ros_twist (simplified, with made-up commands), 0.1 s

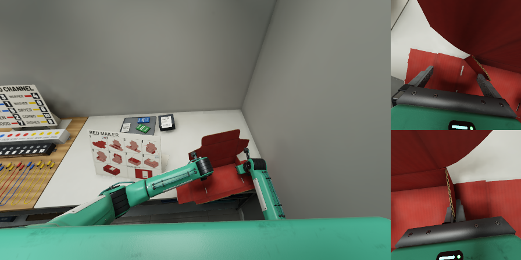R 512 -290 18, 35 11 -93, 29 -96 0, 2. L 462 -32 60, 25 8 -97, 29 -96 0, 110. Base. Head -2 49. Camera 125 -1 852, 65 -2 -76, -3 -100 0

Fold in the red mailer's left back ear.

right_twist: {linear: {x: 0.000, y: 0.000, z: 0.000}, angular: {x: 0.00, y: 0.00, z: 0.00}}
right_gripper: {position: 0.000}
left_twist: {linear: {x: 0.026, y: -0.002, z: -0.008}, angular: {x: 0.00, y: 0.00, z: 0.00}}
left_gripper: {position: 0.110}
cmd_vel: {linear: {x: 0.000, y: 0.000}, angular: {z: 0.00}}
head: {pan: 0.00, tilt: 0.00}
